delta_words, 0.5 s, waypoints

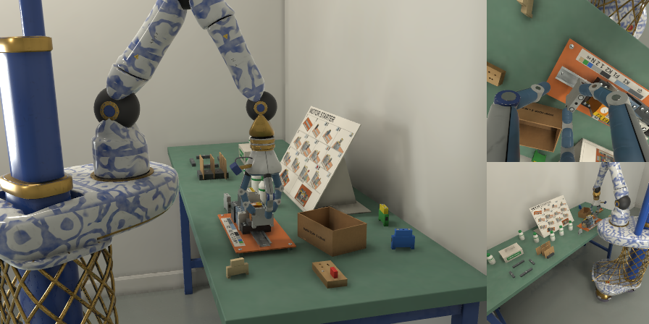R 41 416 1219, 1 100 -5, -22 5 98, 49, tips 0 -39 147, 26 14 147, -25 13 147. Base. Camera 516, -1 24 97, 100 2 0

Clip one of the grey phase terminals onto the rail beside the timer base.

R down 7 tipaway 0 close 15t500500500i489499497m511499497
